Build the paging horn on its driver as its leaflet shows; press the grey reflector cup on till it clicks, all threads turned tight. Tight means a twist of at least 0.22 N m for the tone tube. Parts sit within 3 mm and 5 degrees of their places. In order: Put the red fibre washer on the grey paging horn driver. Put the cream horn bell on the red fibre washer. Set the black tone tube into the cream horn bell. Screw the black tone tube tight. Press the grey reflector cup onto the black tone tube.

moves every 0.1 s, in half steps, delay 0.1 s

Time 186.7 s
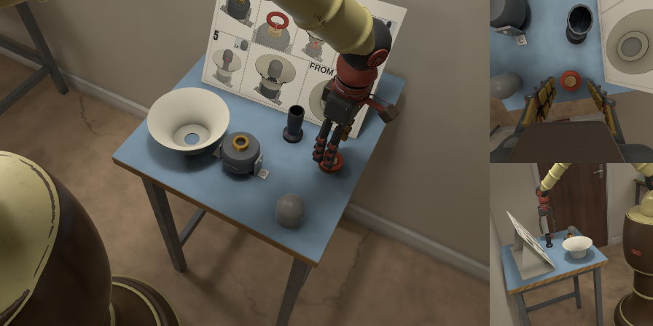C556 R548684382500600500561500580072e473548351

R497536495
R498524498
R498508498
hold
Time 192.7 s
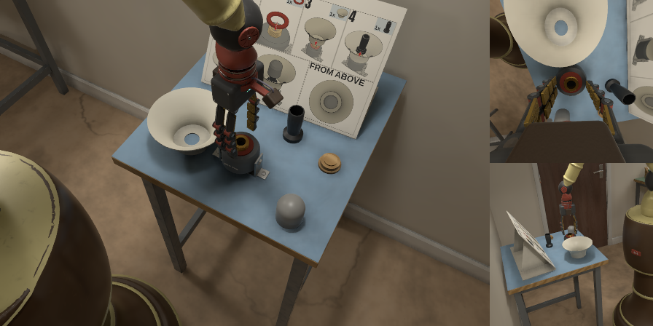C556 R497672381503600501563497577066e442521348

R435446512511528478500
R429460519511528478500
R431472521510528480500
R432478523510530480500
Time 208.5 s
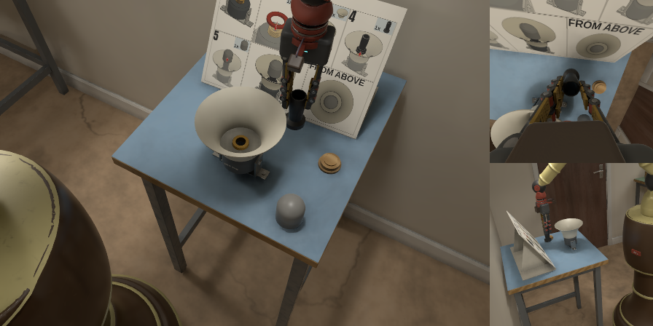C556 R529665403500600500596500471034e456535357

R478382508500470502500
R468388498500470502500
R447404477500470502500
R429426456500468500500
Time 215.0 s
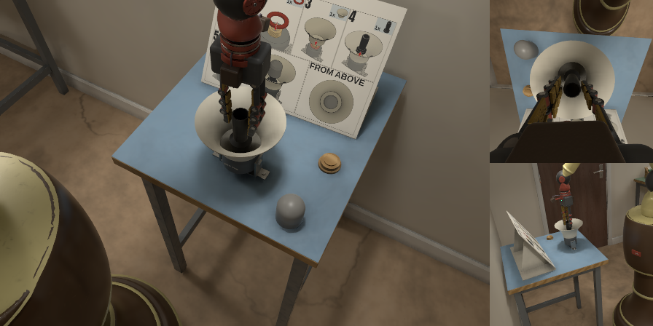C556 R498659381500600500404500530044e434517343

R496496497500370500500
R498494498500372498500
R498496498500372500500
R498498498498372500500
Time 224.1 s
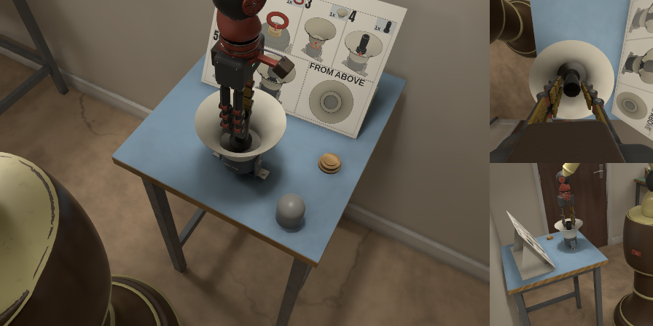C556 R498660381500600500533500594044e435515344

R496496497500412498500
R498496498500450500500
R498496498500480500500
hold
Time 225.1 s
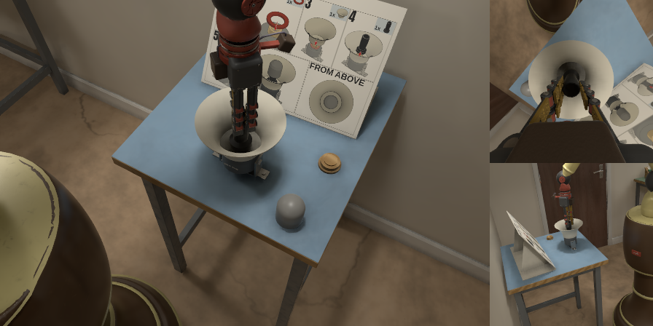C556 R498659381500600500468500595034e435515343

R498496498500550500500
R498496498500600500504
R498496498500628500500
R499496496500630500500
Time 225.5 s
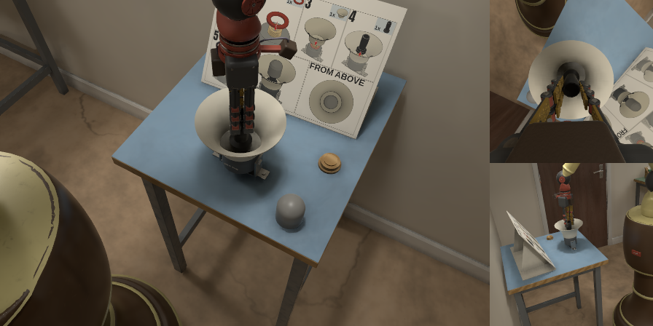C556 R498659381500600500499500600033e435515343

R499496496502630500500
R499496496502630500500
R497496495502630500500
R497496495500632500500
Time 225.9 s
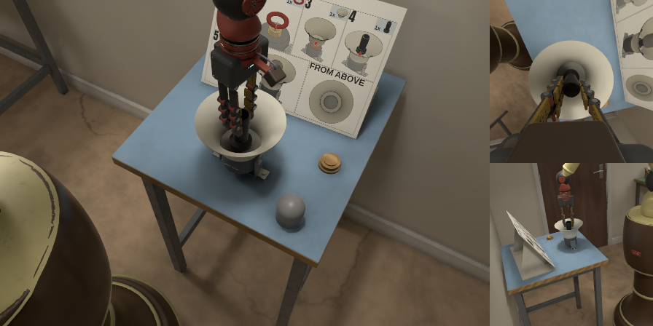C556 R498660381500600500576500565034e435515343

R497496495500632500500
R497496495500630500500
R497496495500630500500
R497496495500630500500
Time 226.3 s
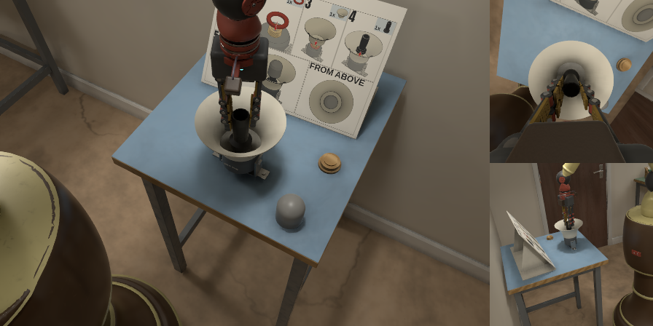C556 R498660381500600500598500481034e435515343

R497496495502632502500
R496496497502632500500
R496496497502630500500
R496496497502630500500
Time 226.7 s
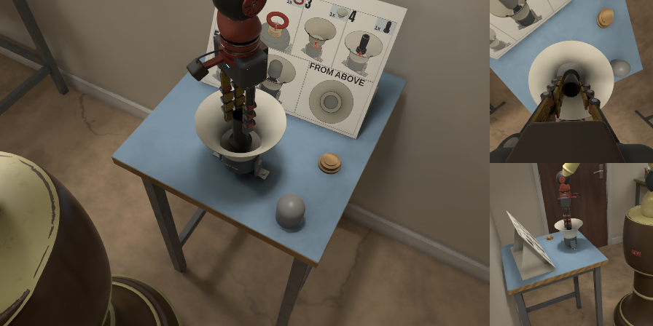C556 R498660381500600500547500412034e435515343

R496496497502630502500
R496496497502630502500
R496496497502630500500
R496496497500628500500
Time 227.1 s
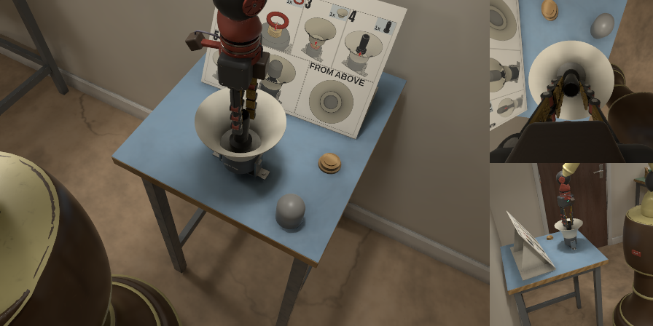C556 R498660381500600500460500408034e436515344

R496496497500628500500
R496496497502628500500
R496496497502630500500
R496496497502630500500
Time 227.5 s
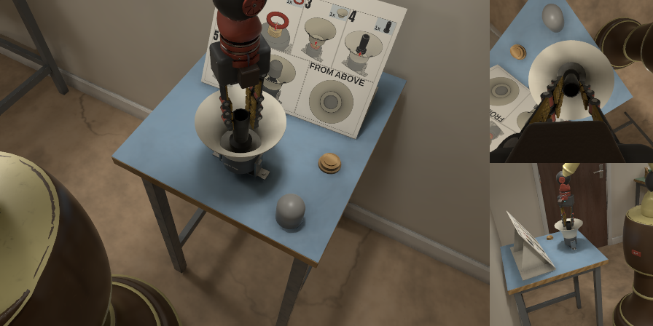C556 R498660381500600500404500473034e436515344

R498496498500628500500
R498496498500622500510
R498496498500590500500
R498496498500550500500
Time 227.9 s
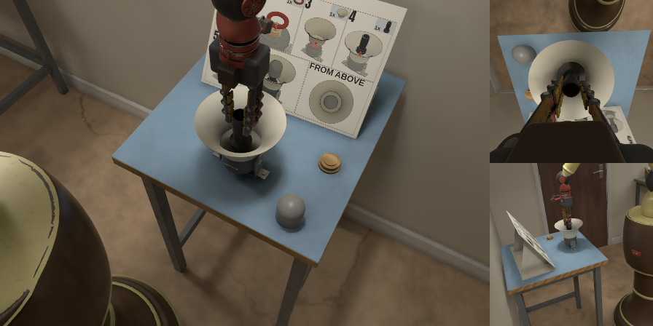C556 R498660381500600500418500557034e435515344

R498496498500520500500
hold
hold
hold
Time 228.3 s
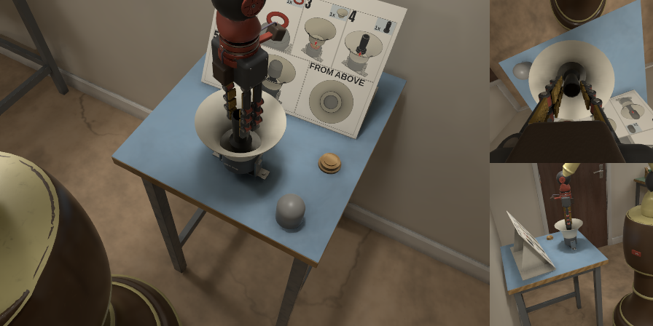C556 R498660381500600500433500574042e435515344

hold
hold
hold
R498496498500454500500
R498496498500408500500
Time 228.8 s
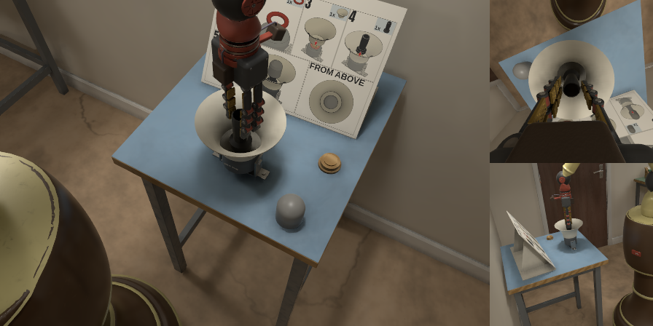C556 R498660381500600500433500574044e435515344

R498496498500382500500
R496498499500380500500
R496498499498380500500
R496496497498380498500
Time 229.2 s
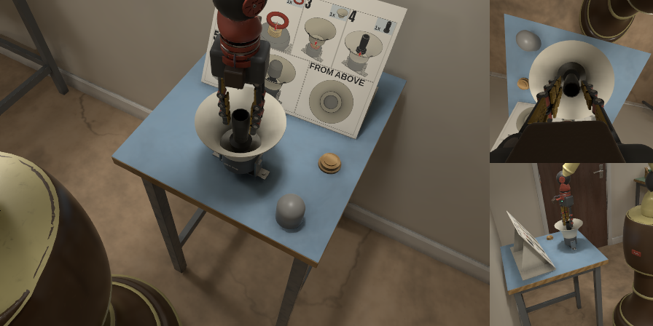C556 R498660381500600500401500513044e436515344

R498496498500382500500
R498496498500382500500
R498498498500380500500
R498496498500380500500
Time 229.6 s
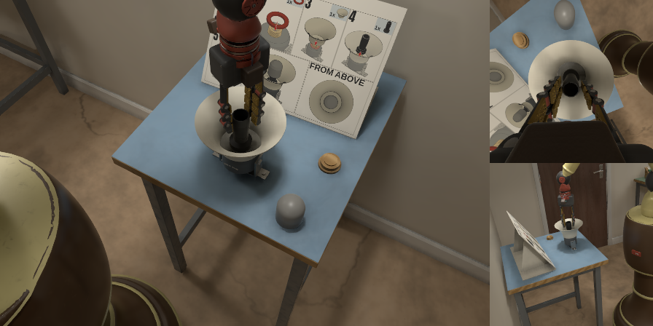C556 R498660381500600500423500436044e436515344

R496496497500380500500
R498496500500380500500
R498498500498380498500
R498496500498382498500
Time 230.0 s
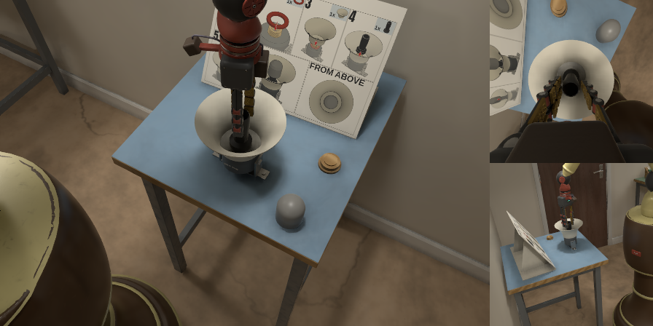C556 R498660381500600500496500400044e436515344

R496496497500382500500
R496496497500380500500
R498498498500380500500
R498496498498380498500
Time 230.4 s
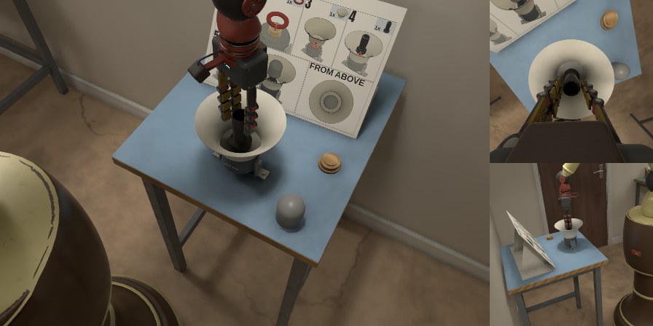C556 R498660381500600500570500429044e436515344

R498496498498382500500
R498496500500380500500
R498498500500380500500
R498498498500380498500
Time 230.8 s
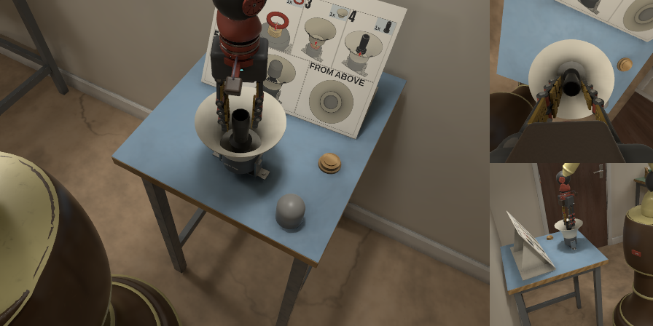C556 R498660381500600500600500504044e436515344

R496496497500382498500
R496496497500382500500
R498496500500380500500
R498498500498380500500
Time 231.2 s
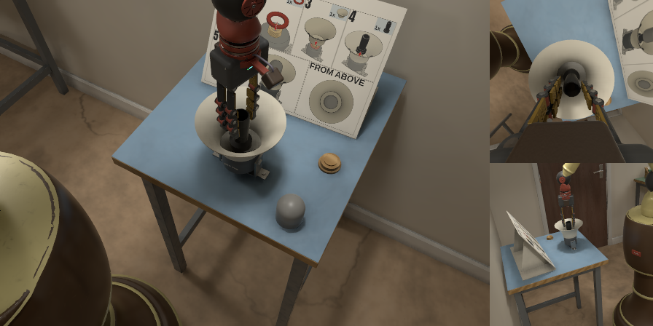C556 R498660381500600500565500576044e436515344

R498496500500380498500
R496496497500386498485
R498496498500418500500
R496496497500452500500
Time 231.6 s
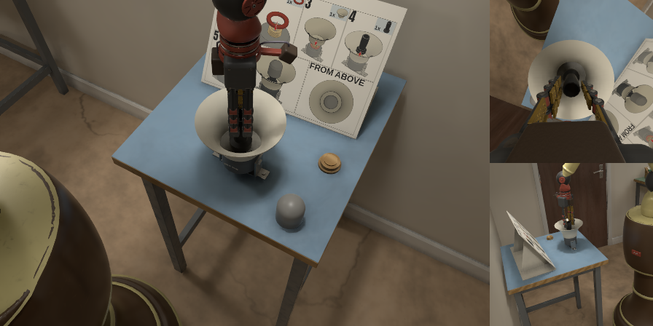C556 R498660381500600500489500599044e436515344

R498496500500480500500
hold
hold
hold
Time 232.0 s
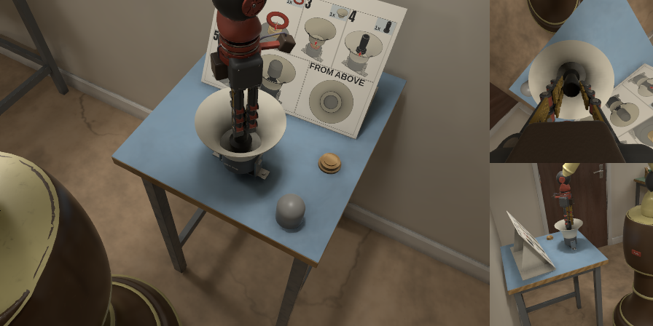C556 R498660381500600500467500595034e436515344

hold
R498496498500500500492
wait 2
R498498498500550500500
R498498498500600500500
R498498498500628500500
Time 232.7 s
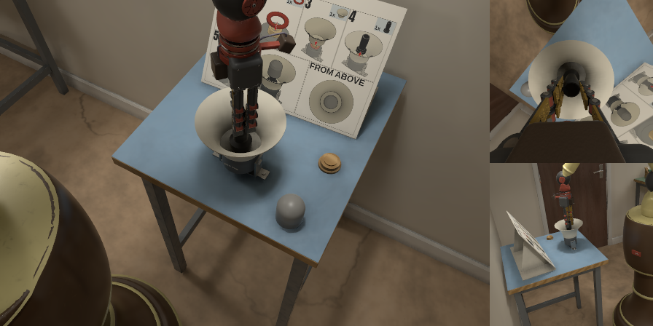C556 R498660381500600500477500597034e436515344

R498498498502628500500
R498498498502628500500
R498498498502628500500
R497498495502628500500
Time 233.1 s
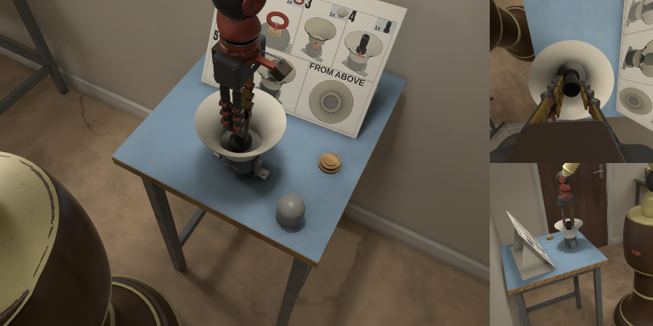C556 R498660381500600500561500579034e436515344

R497498495500630500500
R497498495500630500500
R497498495500628500500
R497498495502628500500
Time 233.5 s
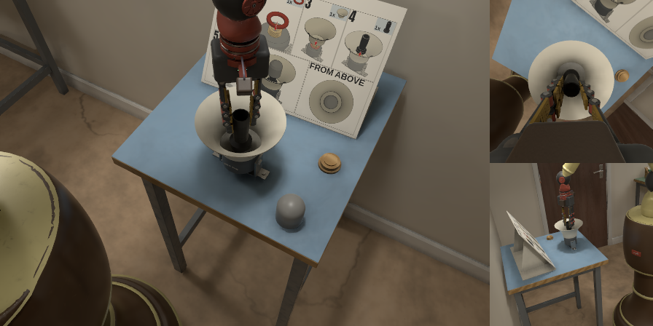C556 R498660381500600500600500503034e436515344

R497498495502630500500
R497498495502630500500
R496498497500628502500
R496498497502628502500
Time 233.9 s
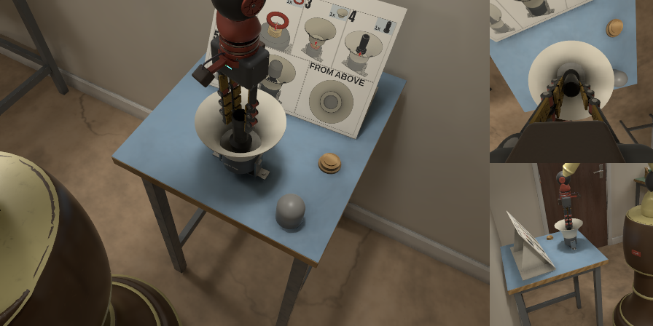C556 R498660381501600500565500424034e436515344

R496498497502628500500
R496498497502630500500
R496498497502630500500
R496498497502628500500
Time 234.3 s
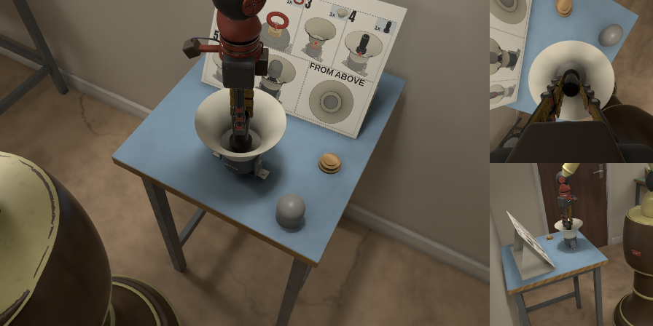C556 R498660381500600499482499402034e436515344

R496498497502628500500
R496498497502628500500
R496498497502630498500
R496498497502630498500
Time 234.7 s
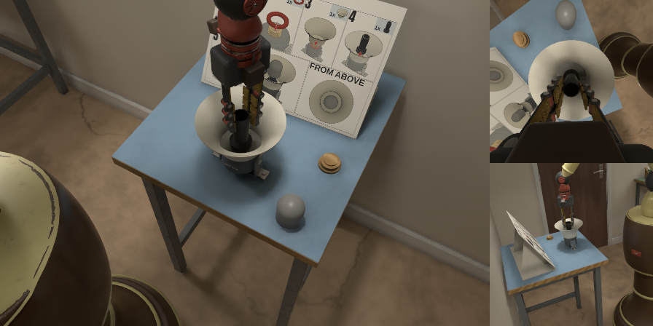C556 R498660381500600499412499452034e436515344

R496498497502630498500
R496496497502628498500
R496496497500622500510
R498496498500588500500
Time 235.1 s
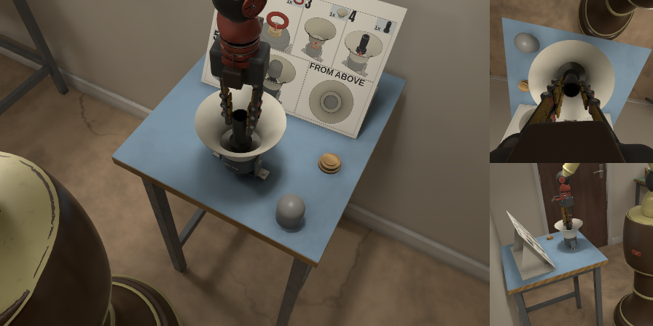C556 R498660381500600500408500538034e436515344

R498496498500550500500
R498496498500520500500
hold
hold
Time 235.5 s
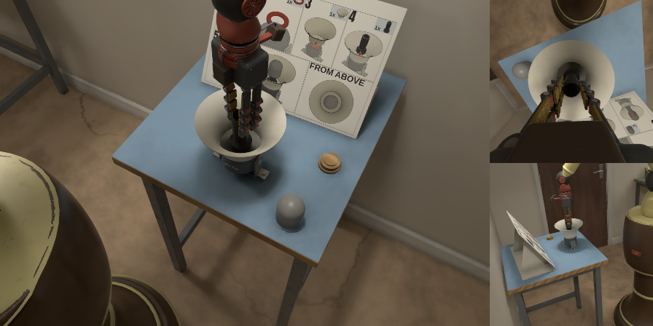C556 R498660381500600500433500574035e436515344

hold
hold
hold
hold
R496496497500456500500
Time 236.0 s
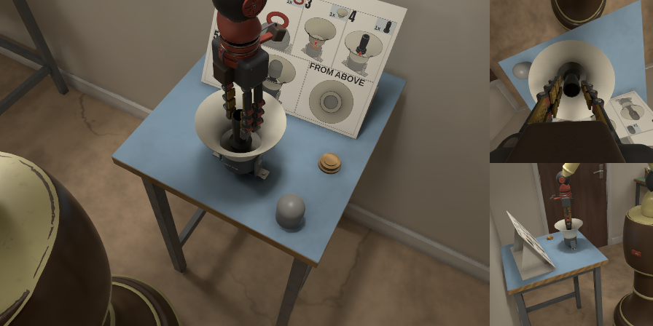C556 R498660381500600500433500574044e436515344

R496496497500410500500
R498498500500384500500
R498498500500382500500
R498496500500382498500
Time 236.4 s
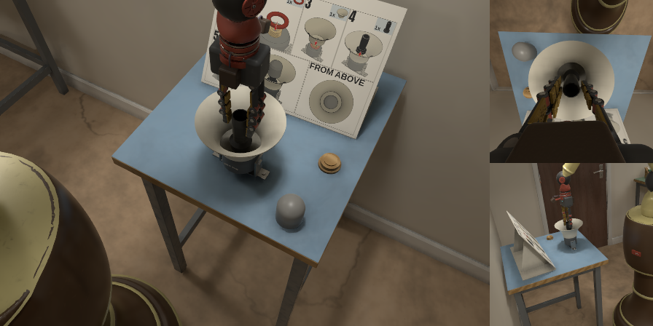C556 R498660381500600500406500534044e436515344

R498496498500382498500
R496496497500382500500
R496498497498382500500
R498496498498382500500
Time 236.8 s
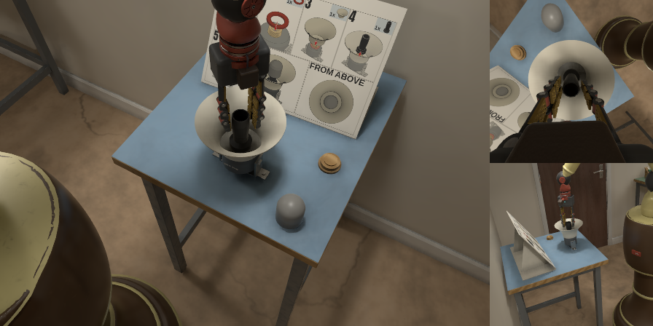C556 R498660381500600500411500454044e436515344

R498496498500382500500
R498496498500382500500
R498496498500382500500
R498496500500380498500
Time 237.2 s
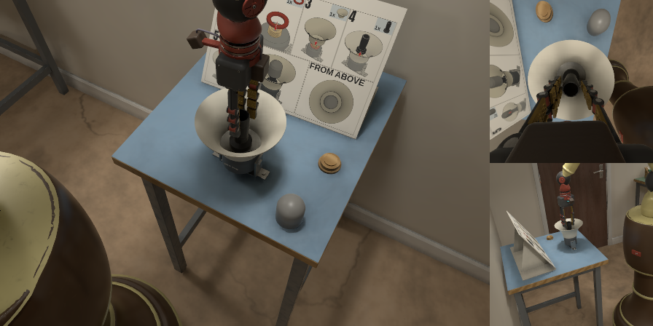C556 R498660381500600500473500404044e436515344

R498496500500382498500
R496498497498382500500
R498496498498382500500
R498496500500382500500
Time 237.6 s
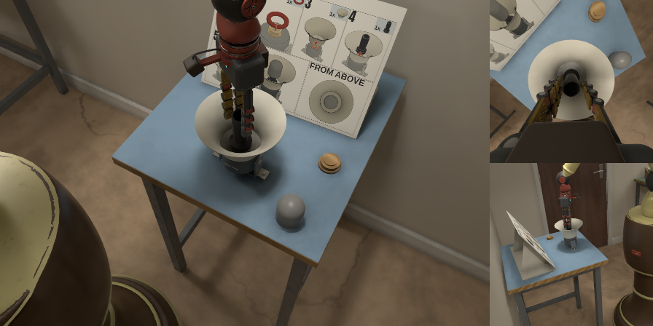C556 R498660381500600500552500414044e436515344

R498496500500382500500
R496498497500382498500
R498496498500388498484
R498496498500418500500
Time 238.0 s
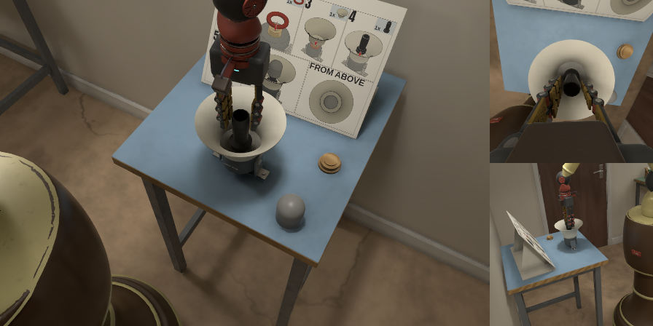C556 R498660381500600500598500479044e436515344

R498496500498452500500
R498498500500480500500
hold
R496496497
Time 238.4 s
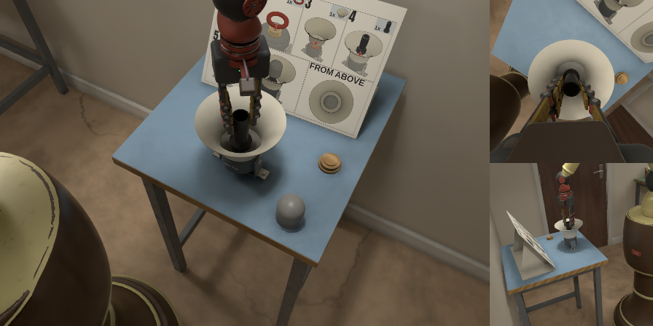C556 R498660381500600500598500520035e436515344

hold
hold
R496496497500500500490
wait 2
R496496497500544500500
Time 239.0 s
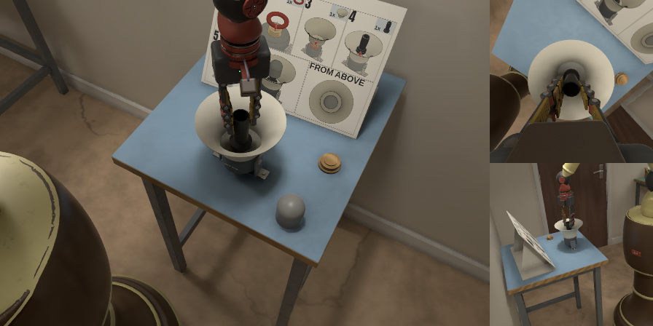C556 R498660381500600500598500520034e436515344

R496496497500588500500
R496496497500614500500
R496496497500616500500
R496496497500616500500
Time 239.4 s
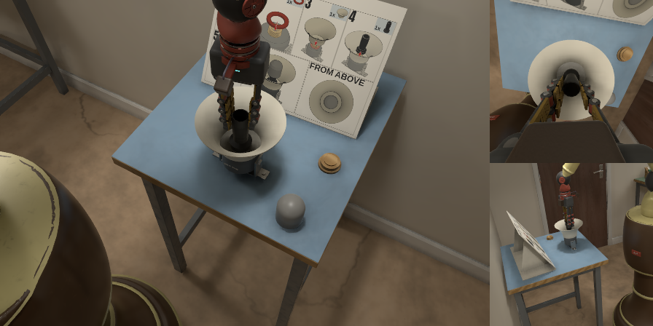C556 R498660381500600500593500464034e436515344

R496496497500616500500
R498496498502616500500
R498496498502616500500
R498496498502616500500
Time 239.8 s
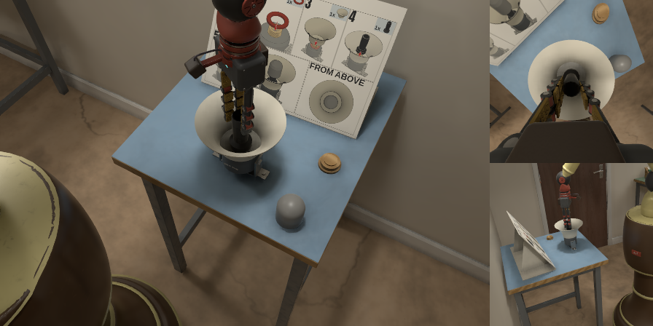C556 R498660381500600500540500408034e436515344

R498496498502616500500
R498496498502616500500
R498496498502616500500
R496496497502616500500
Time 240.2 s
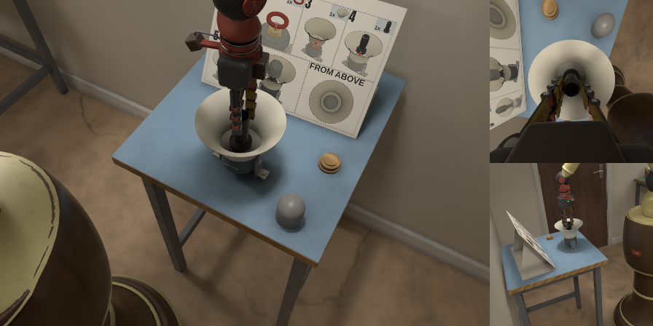C556 R498660381500600499462499407034e436515344

R497496495502616498500
R497496495502618498500
R497496495502616498500
R497496495500604498500
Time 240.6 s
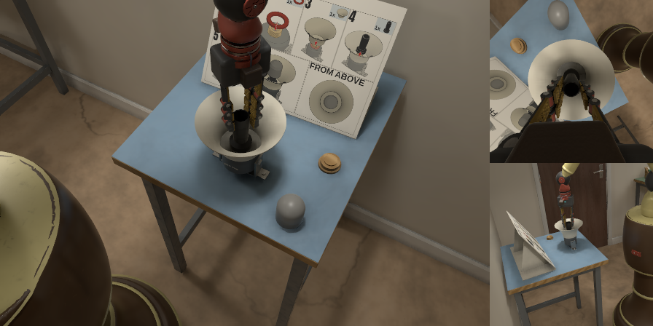C556 R498660381499600500407499462034e436515344

R497496495500588498500
R497496495500570500500
R497496495500558500500
R497496495500546500500
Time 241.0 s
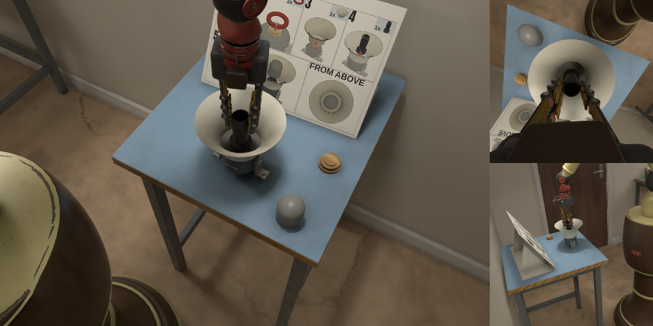C556 R498660381500600500402500518034e436515344

R497496495500536500500
R496496497498524500500
hold
Re498508500
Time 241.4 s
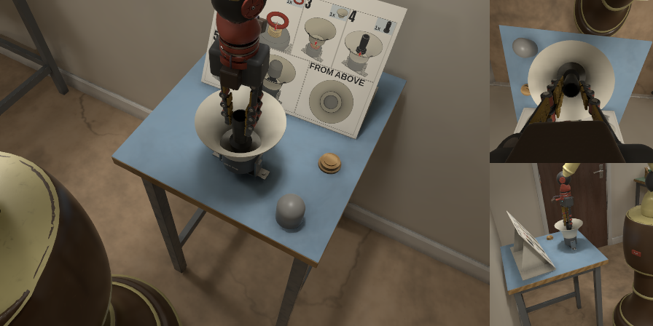C556 R498660381500600500407500537033e436515344

hold
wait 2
R498496498500502500514
hold
hold
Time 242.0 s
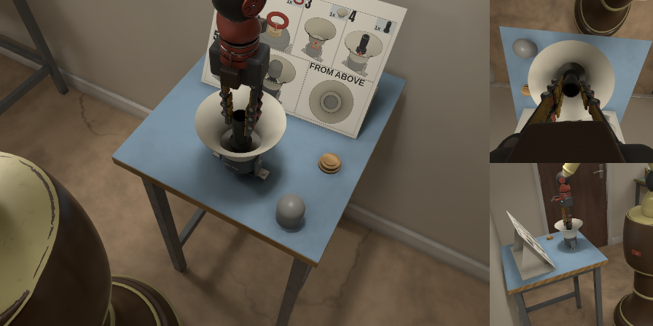C556 R498660381500600500407500537033e436515344

hold
hold
hold
hold
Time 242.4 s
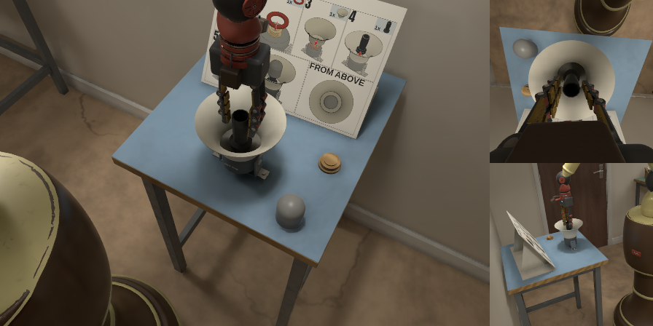C556 R498660381500600500407500538047e436515344

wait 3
R498474500
R499448496502498500528
R507422487502488498500
R512418470500476500500
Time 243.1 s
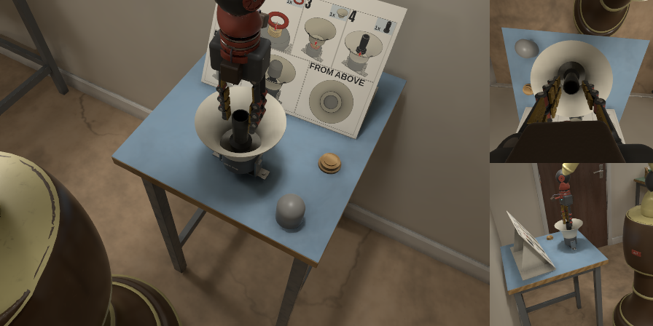C556 R498656381500600500407500538047e434513343

R527432454498466500500
R540456443498462500500
R546480440500460500500
R546496440500460502500
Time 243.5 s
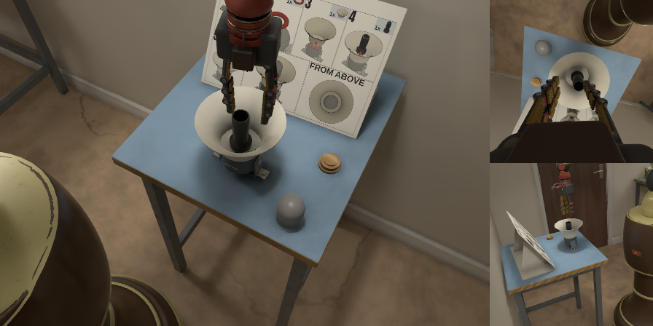C556 R503643373501600500402501518056e430509336

R544510443498460500500
R541522447498460498500
R536532450498460498500
R534540454498460500500
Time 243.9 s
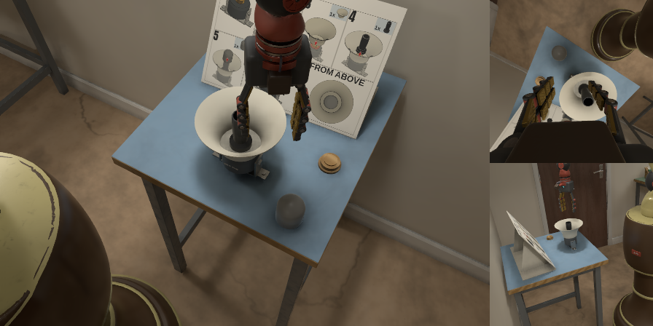C556 R512645362500600500400500490075e436511333

R531546457498460500500
R528554461500462498500
R525560466500462498500
R520564469498462498500
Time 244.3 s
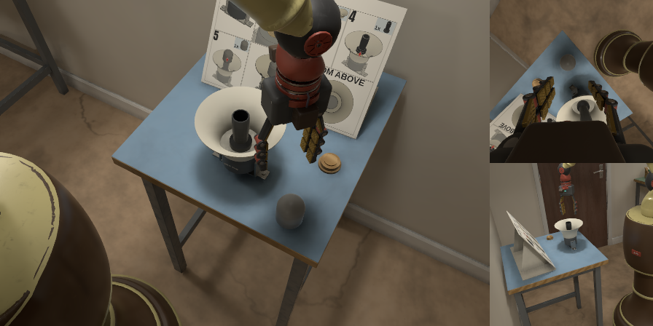C556 R519655354499600500407500463075e445516332

R515570474498464498500
R512568480500468498500
R505556487500476498500
R503536494500484498500
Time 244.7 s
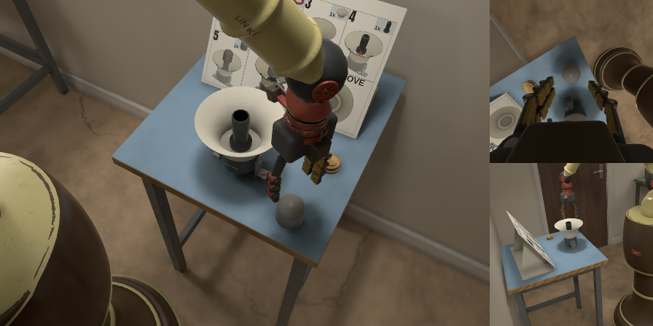C556 R523669349499600500419499441075e454524331

R498516498500492498500
hold
hold
hold
